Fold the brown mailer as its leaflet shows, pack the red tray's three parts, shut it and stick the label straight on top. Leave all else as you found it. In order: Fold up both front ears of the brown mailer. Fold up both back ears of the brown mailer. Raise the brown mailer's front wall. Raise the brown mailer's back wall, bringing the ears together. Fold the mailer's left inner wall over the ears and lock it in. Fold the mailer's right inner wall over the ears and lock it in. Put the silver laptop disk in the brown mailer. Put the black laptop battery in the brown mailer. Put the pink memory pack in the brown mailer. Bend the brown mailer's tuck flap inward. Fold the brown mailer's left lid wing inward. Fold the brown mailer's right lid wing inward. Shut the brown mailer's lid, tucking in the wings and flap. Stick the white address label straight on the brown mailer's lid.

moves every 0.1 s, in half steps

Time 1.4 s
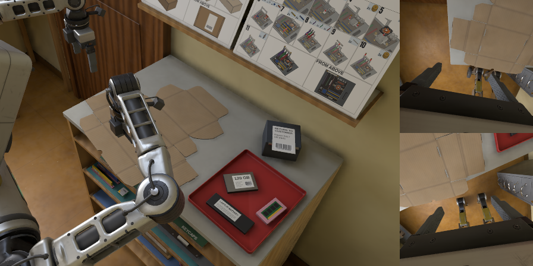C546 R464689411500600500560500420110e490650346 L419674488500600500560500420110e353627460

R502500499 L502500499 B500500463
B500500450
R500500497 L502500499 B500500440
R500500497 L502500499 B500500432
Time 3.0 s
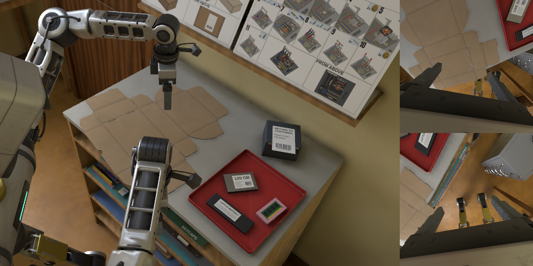C546 R486689362500600500512500401110e478650293 L486673452500600500512500401110e417628461

B550500500
B555500500
B553500500
B545500500
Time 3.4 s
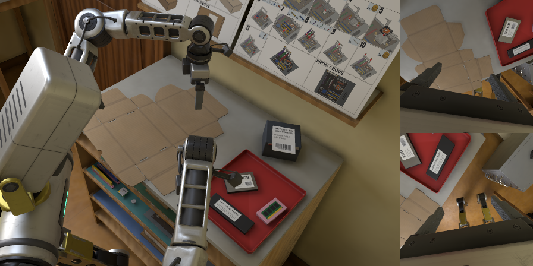C546 R511689365500600500512500401110e500650296 L511674455500600500512500401110e440628464

B533500500
B517500500
B504500503
B498500510
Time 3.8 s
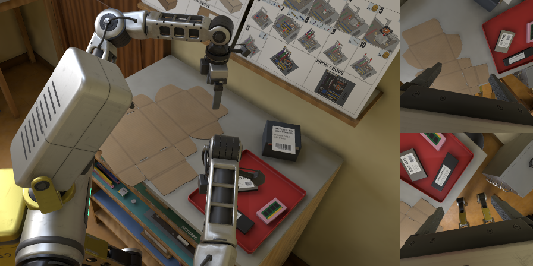C546 R521689367500600500512500401110e510650297 L520674456500600500512500401110e449628465

B498500520
R501500502 B500500530
L498500501 B501500540
R500500503 B501500549
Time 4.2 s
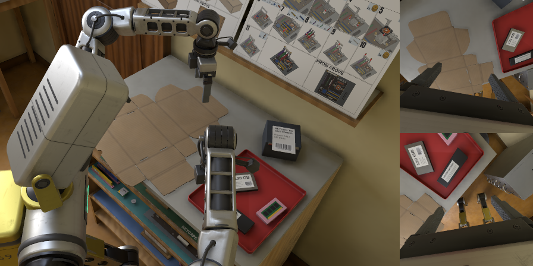C546 R519689375500600500520500402110e514650305 L510674464500600500520500402110e439628467

L498500501 B500500557
L498500501 B500500564
L498500501 B500500569
B500500574
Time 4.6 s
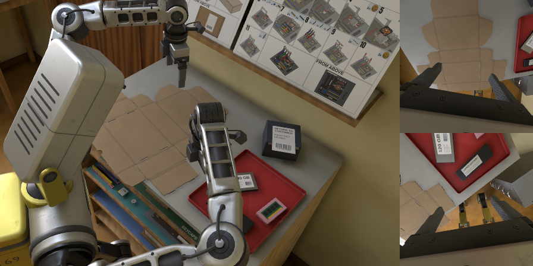C546 R513689394500600500538500408110e522650324 L488673479500600500539500408110e417628469

B500500578
B500500580
B500500580
B500500579
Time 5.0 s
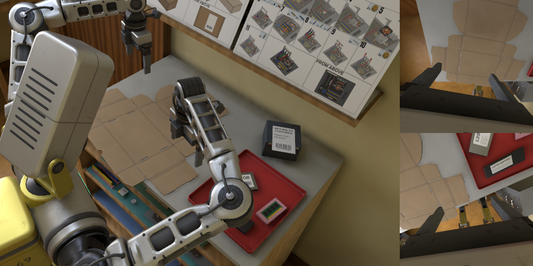C546 R501689415500600500559500419110e526650349 L456674492500600500559500420110e390628465

B500500577
B500500574
B500500570
B500500565
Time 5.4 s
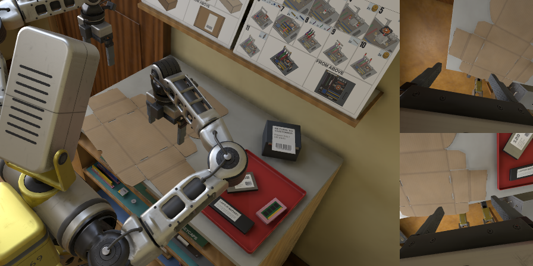C546 R485689431500600500576500435110e524650373 L424674497500600500576500435110e366628455

B500500558
B500500549
B500500540
B500500531
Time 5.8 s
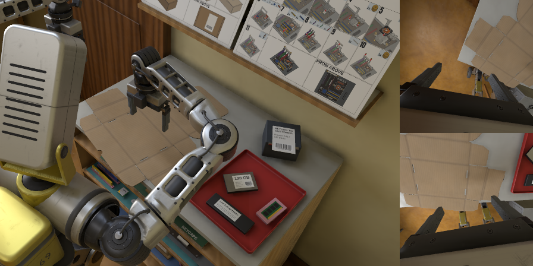C546 R474689440500600500584500446110e520650389 L404674496500600500584500446110e351628446

L503500500 B500500522
R502500499 B500500512
L503500500
hold
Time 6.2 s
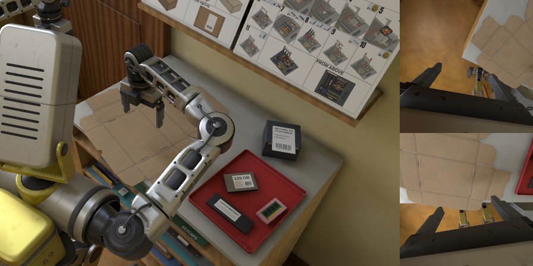C546 R469689443500600500587500451110e519650393 L397674495500600500587500451110e348628443

hold
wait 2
L498500501
L493498500502498499500
L486494500502494499500
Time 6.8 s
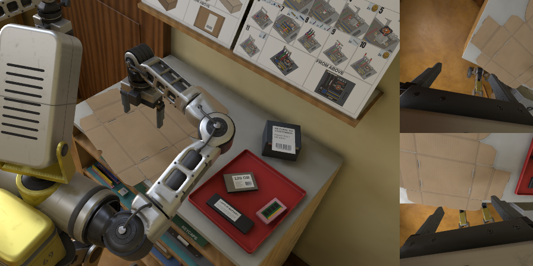C546 R469689442500600500587500451110e519650393 L397674495500600500587500451110e347628443

L480490502502492499500
L475488503503490498500
L467488501505488497500
L460486502505486497500e473500480
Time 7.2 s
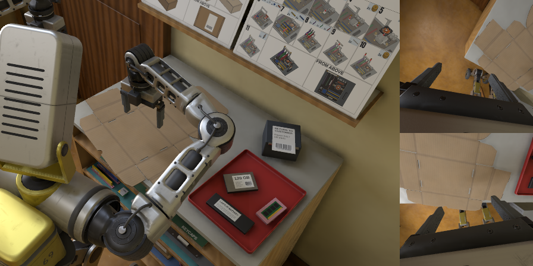C546 R469689443500600500587500451110e519650393 L391671495502600503591499458110e343628440

L454484501504482495500e471500476
L451484500504480495500e465506475
L447488498505480494500e461510476
L443490496504478492500e457514474
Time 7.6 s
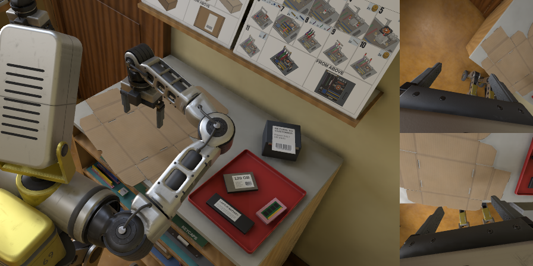C546 R469689443500600500587500451110e519650393 L380668495506600507596497471110e335629435

L442492494503476490500e456518472
L441496493502476489500e457524474
L443500492501476487500e457530474
L446504489501476487500e457536474
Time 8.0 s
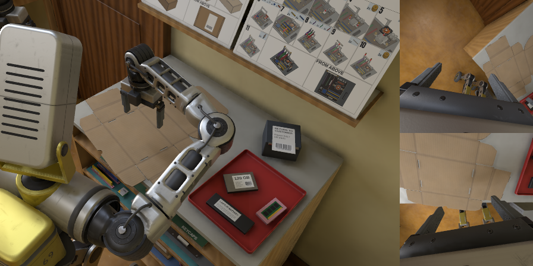C546 R469689442500600500587500451110e519650393 L368667494513599510599488489110e326635429

L451510490501478487500e459538477
L459516490498478484500e462542480
L466520490497480482500
L474524491497482482500
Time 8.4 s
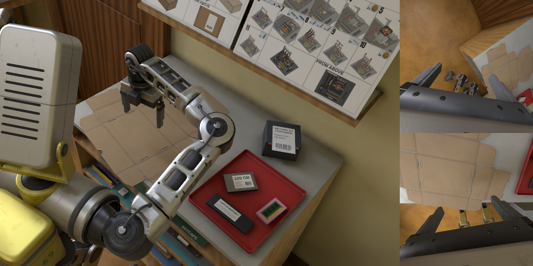C546 R469689442500600500587500451110e519650393 L358670492523597513597476505110e317645425

L484526492496484483500
L495528493496486483500
L508530497496490483500e486558508
L518530502494494485500e493558515
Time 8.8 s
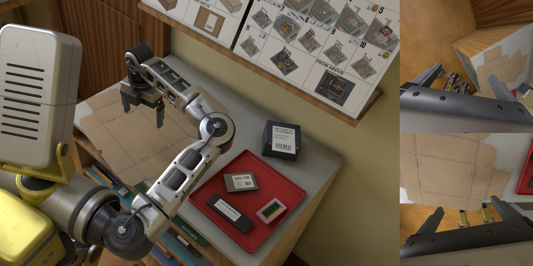C546 R469689442500600500587500451110e519650393 L357675490533594513593466515110e312658425

L528532502494498485500e499554520
L538534502495504486500e505552528
L549534504496512491500e514550534
L559538505497520495500e520544539
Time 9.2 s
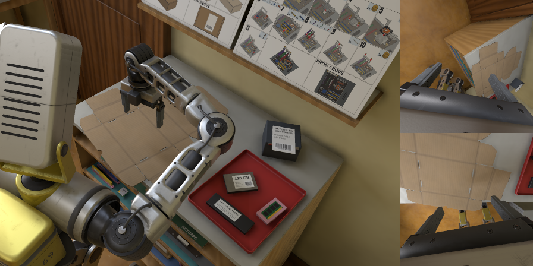C546 R469689442500600500587500451110e519650393 L365683491543590508589456515110e313669430

Re499498498 L566542503498528497500e524536542
L567540502500532497500e526528540
Re498500501 L573538500503536500500e532518541
L574536497503538505500e533510543
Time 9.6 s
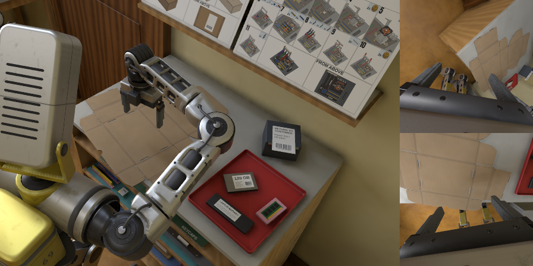C546 R469689442500600500587500451110e519650393 L380692491545589497589455494110e319675439

Re500500500 L567528494505538507500e535500539
L565524491505536507500e534496537
Re500502500 L560518492506534508500e533490533
Re500502500 L555516491508534511500e534482530
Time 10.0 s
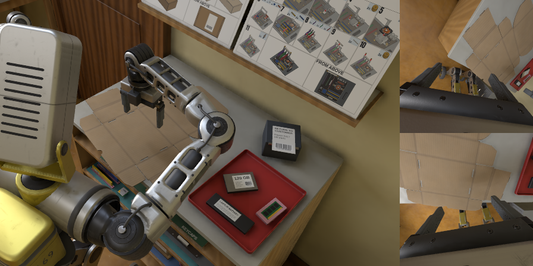C546 R469689443500600500587500451110e519650393 L394697490538592489586461468110e327675448

L549512490511532512500e533480526
L543510492511530512500e532478524
L537508493509528513500e533472523
L531506493509526513500e531470520
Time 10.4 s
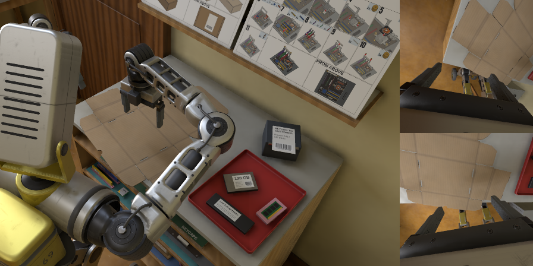C546 R469689443500600500587500451110e519650393 L404699488526596489580472446110e334669453

L525504494510524515500e528466515
L518502497510522515500e521468509
L513500498509520513500e520470508
L509500499508518514500e519472506
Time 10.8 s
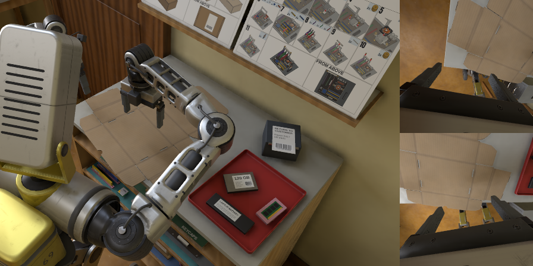C546 R469689442500600500587500451110e519650393 L408700487516598492572483433110e339663456

L506498501508516511500e518472505
L504498502508512511500
L501498502507510510500e513476501
L501498502506508508500
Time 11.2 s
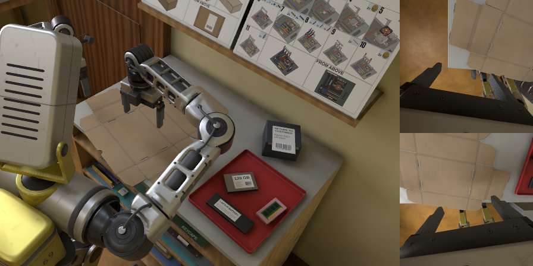C546 R469689443500600500587500451110e519650393 L409700487506600497566494425110e343657456

L501496502505506507500e507484500
L498498501502506506500
L498500501501504504500e504488499
L498500501502502503500
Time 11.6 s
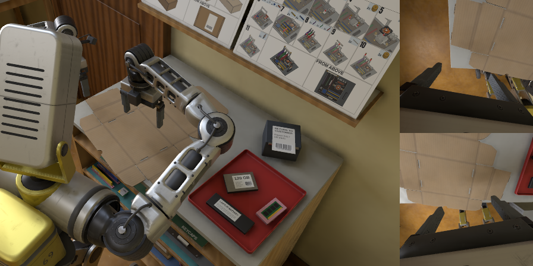C546 R469689443500600500587500451110e519650393 L409699488500600499562499421110e344654457

hold
hold
hold
R503532466500510500460 L500524500500500500460
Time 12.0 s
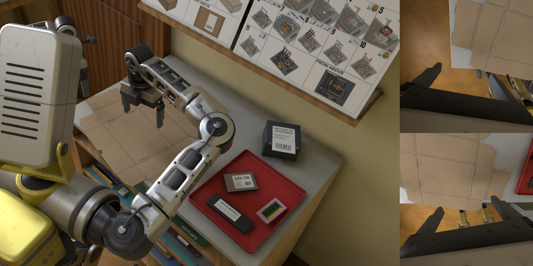C546 R469689443500600500587500451110e519650393 L409699488500600500562500421110e344654456

R506566432500522500460 L500548500500500500460
R508582418500526500460 L500558500500500500460
R506578418500526500460 L500558500499500498460
R504578419498526501460 L500558500499500498460
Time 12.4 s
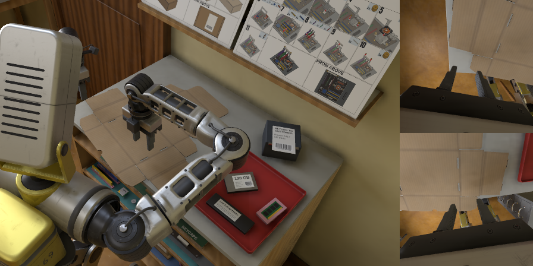C546 R470705427500600501577500436033e529657385 L409710488500600500562500421031e343658457

R505578421498526501467 L500556500500500500470
R506576422500526500500 L500554500e498510501
R505568428500522500500 L500548500
R504544453498514501500 L502530499
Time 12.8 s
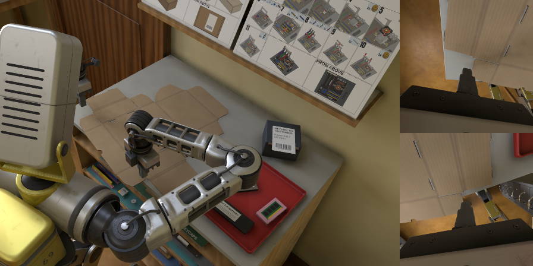C546 R472721410500600501564501423000e536664378 L408722488500600500562500421000e343661458

R501518480 L502514499
R499504496499502498500
hold
R501500502500500500500
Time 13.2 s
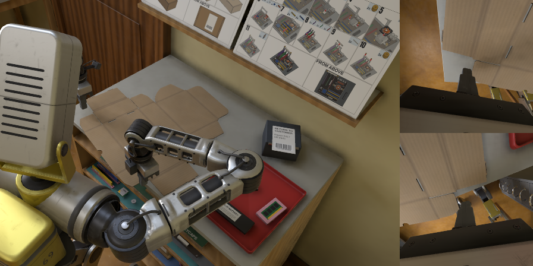C546 R472724407500600500562500421000e537665378 L409724488500600500562500421000e343662458

hold
R498504501 L500502500
R495522503 L495522496500498500500
R493540505500498500500e494516512 L493542493
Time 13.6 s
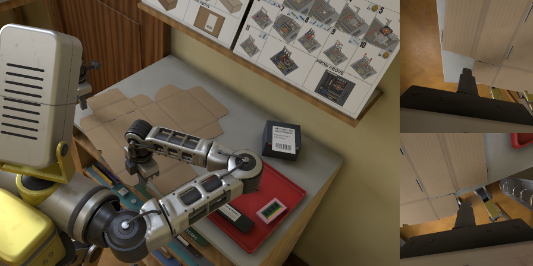C546 R472724408500600500562500421000e537666378 L409724488500600500562500421000e343663458

R496542505e493516510 L497544495
R498532504 L500534497
R498518501 L502518499
hold
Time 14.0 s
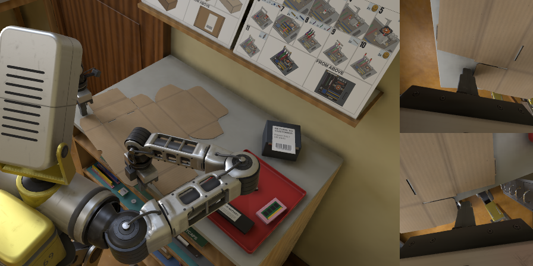C546 R471732408500600500562500422000e536669380 L408732487500600500562500422000e343665458

hold
hold
R498498504500492500500 L504508495497508500500
R497496507500486500500 L507506493499514498500
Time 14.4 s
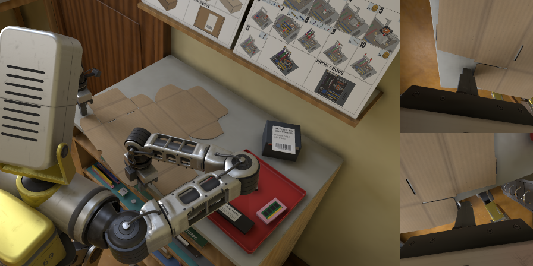C546 R470733409500600500564500423000e536670380 L408732487500600500561500421000e343665458

R495494511500488500500 L509504489500510500500e504494502
R494496509502496499500 L511502488500504497500e500492500
R495496506510500490500 L509500491508502487500
R500494503518500480500 L504498495514500478500
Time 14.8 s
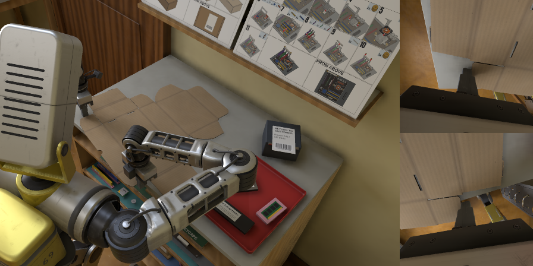C546 R469732410503600503568500426000e534668382 L409731485503600503557500418000e341665457

R507494503516496484500 L501496492512498482500
R517498507505494494500 L501498487504494492500
R532500511502488499500 L502498479500488497500
R543500516500482500500 L502498472499482498500
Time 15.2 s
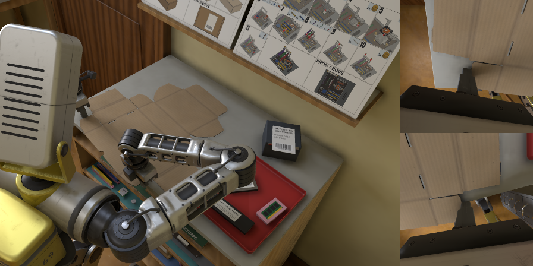C546 R473731411510599510571499430000e535666381 L409731483511599509561500421000e336666454

R555498522501476502500 L503498463499476498500
R562500529501472502500 L506500459499474498500
R565500533500472500500 L508500455500472500500
R562500532500472500500 L509498454498472501500
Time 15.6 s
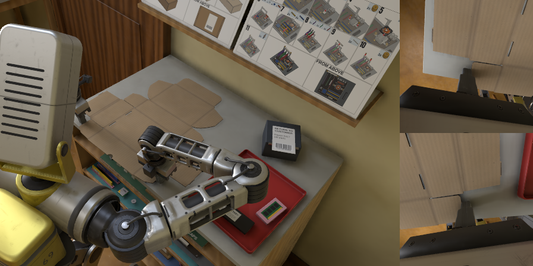C546 R486731416508599511583499445000e541667371 L410731475509599511575500434000e335666453

R556500531501474502500 L513498459497476500500
R547500528501478502500 L513498466499480498500
R533500523502484499500 L509500474499484498500
R519500516504490499500 L507500483500490497500
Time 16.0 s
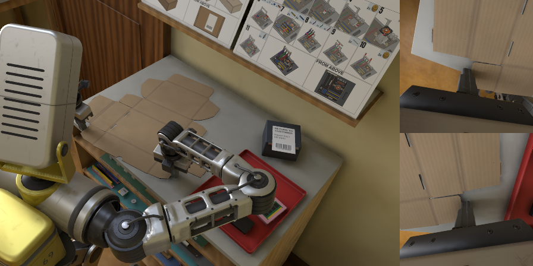C546 R496731422506599512591499458000e544668365 L412731468507599512585500447000e337666454

R509500509517496496500 L506500491512496489500
R502498506528500495500 L505498497521496481500
R495494503527506508500 L507492495509494474500
R492490503521510522500 L507486495494492470500
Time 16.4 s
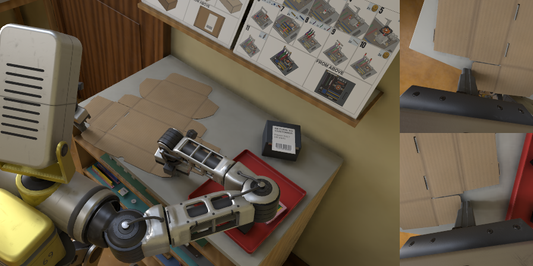C546 R497730423507596527591505458000e546669360 L412731467518596520587495450000e331668451

R492486503516508530500 L508484494484492467500
R491484504515504536500 L508484494481494467500
R489482505514500537500 L511482495480500468500
R487480506511498536500 L513480494476502470500
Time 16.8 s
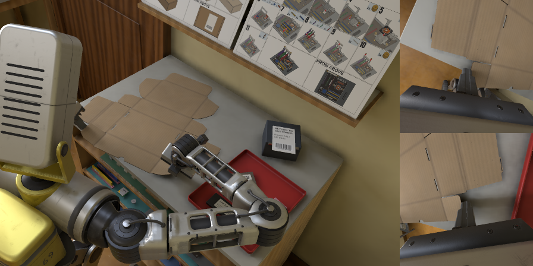C546 R496727424486592537585530456000e548672347 L413727466539592510585469456000e322671443

R485480506506496533500 L513480494477504477500
R485482506500494527500 L514482492480506485500
R481484508493492517500 L519482492482508495500
R479484512486492508500e497484537 L520482491486508508500
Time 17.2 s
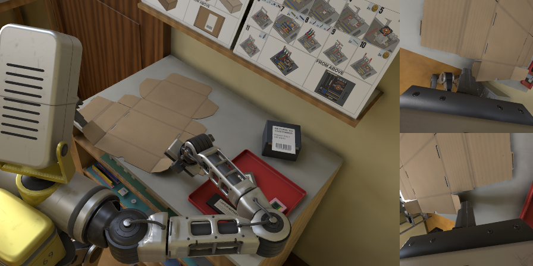C546 R493723425468588536579546459000e549673344 L416723465548587494579453460000e322672442

R476482515476492497500 L525484487489510520500e553468548
R470484516472492488500 L530484484494510529500
R462488519472494481500 L536488482501506536500
R459492519474496474500 L542492480507502537500
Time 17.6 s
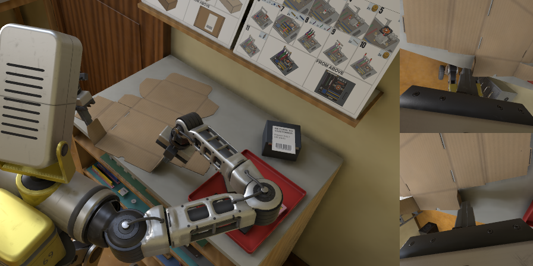C546 R487720428473595517584532456000e545667362 L422720461529595487584468456000e335664453

R459498522482498474500 L542498480509500530500
R459504522488500479500 L541504478509500520500
R461512520495500489500 L539512480505500511500
R462520519 L538520481e552488515
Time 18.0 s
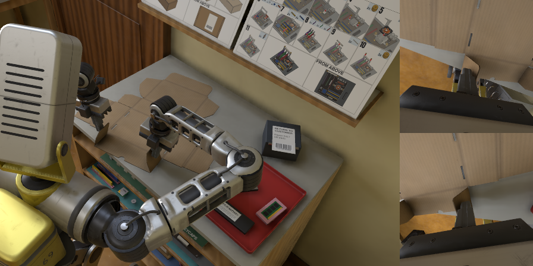C546 R478720433488599506588514455000e536662379 L431721457513599493588486455000e353658461

R467528516500500500500 L533528484
R473532514 L527532486
R481534511 L519532489
R487532506 L513532494
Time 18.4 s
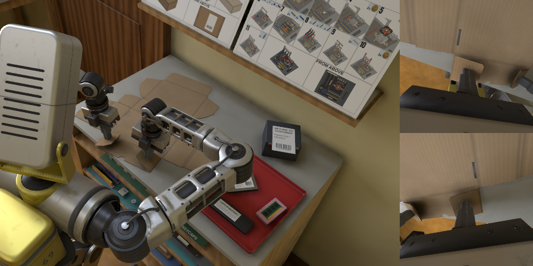C546 R472726436488599506588514455000e532665385 L437726454512599493588486455000e360658463

R492526503e496504505 L508526497
R498512501e500496500 L502512499
R509472496 L492470506
R523430491 L479428515
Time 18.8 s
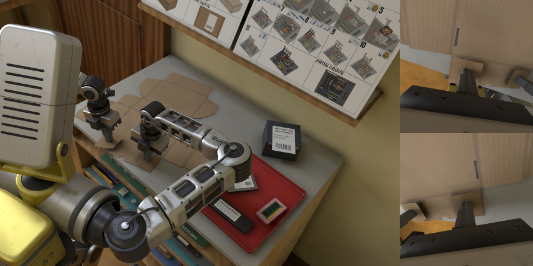C546 R471729436488599506588514455000e532665385 L438729453513599493588486455000e360658463

R542406487 L465406527
R559416493 L460416543
R577446512498500497500 L465448569502500503500e474486487
R586476532497500495500 L475478589502500506500e495492496
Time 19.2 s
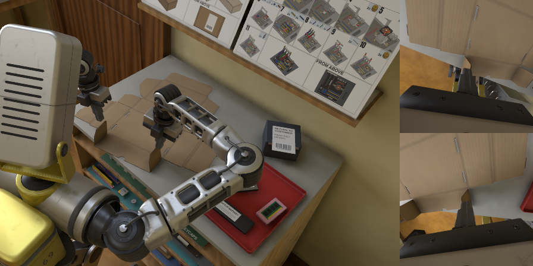C546 R484711435488599506588513455000e536658376 L430711463513599494588486455000e351654460

R591504549495500493500 L485502601503500508500
R589520557497500492500 L495518604503500508500
R586524559497500492500 L499524606506500508500
R584524560497500492500 L501526605506500508500
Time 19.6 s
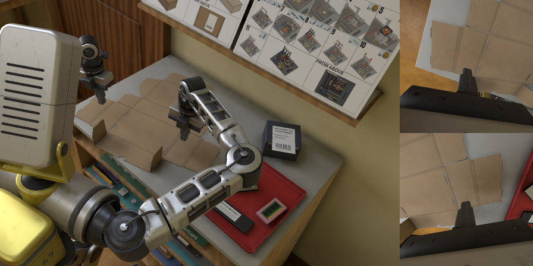C546 R503713447493600503589508454000e536661379 L428713485507600496589492455000e357656462

R582528564497500492500 L505528604505500507500e556512517
R576534566497500492500 L510534601505500507500e565512515
R564540570497500492500 L520540594505500507500
R550540570497500492500 L528542581505500507500
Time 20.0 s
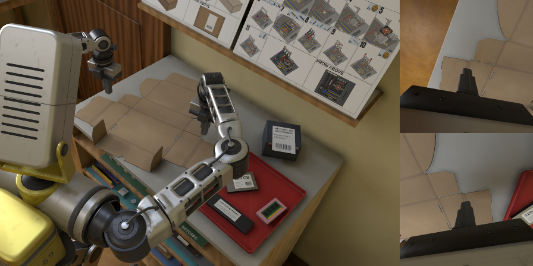C546 R518719459497600501589503454000e528665389 L429719505503600497589496455000e371659466

R529528548 L521530551
R512512521 L511512522
hold
L503500500503500500500
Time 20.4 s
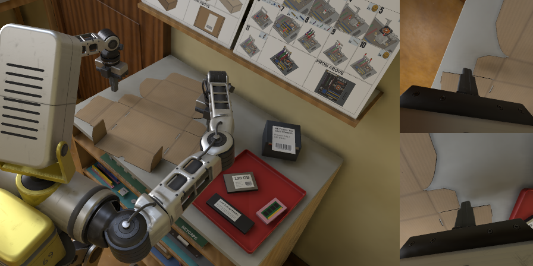C546 R524723467499600499589500454000e522668395 L432723514500600499589499454000e379663466

R498502501502500499500 L501502502
hold
hold
R499526506 L504528499
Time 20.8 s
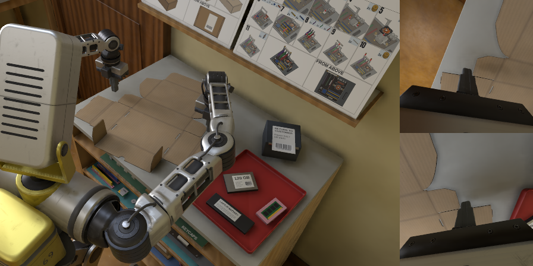C546 R524724467500600500589500454000e522668395 L433724514500600500589500454000e379663466

R500550510500498500500 L510552500
R495546511500492500500 L512546499500508500500
R493524507500486500500 L510522498500514500500
R489506505 L511506495500510500500
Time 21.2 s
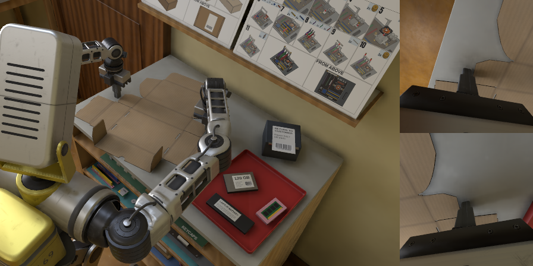C546 R523731469500600500591500459000e520672397 L435732514500600500587500450000e381667467

R487504506502496499500 L511502495502504499500
R490502507514498495500 L509502496513502491500e470486499
R495500503526498489500 L506498498526500484500
R497500502535500487500 L504498499529498479500
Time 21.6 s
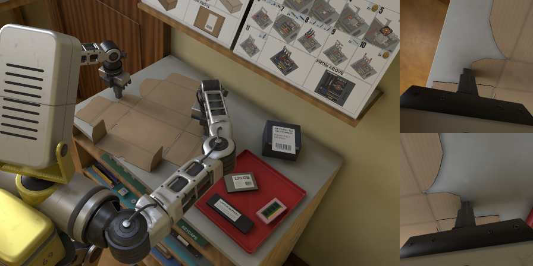C546 R522731470503600507592499461000e525671393 L436731513504600507586500448000e375664467

R494498502536504492500e549484448 L504496499525496477500
R492494503527508508500 L505492497510494473500
R491490504519508523500 L507488495494492470500
R489486505516508533500 L508486494484492470500
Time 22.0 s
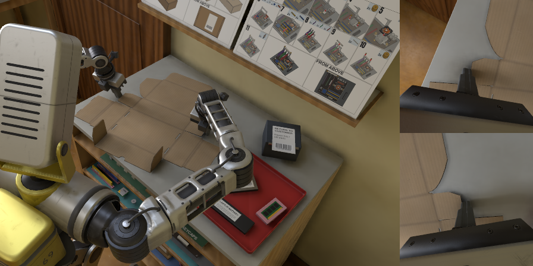C546 R522730470505596528590507458000e534670383 L436730513521596520587491452000e363665465

R488482504515506536500 L510484493480494468500
R486482505514500537500 L513482494477500467500
R485482506509496537500 L513482494476504470500
R483482507504494534500 L516480491477504477500
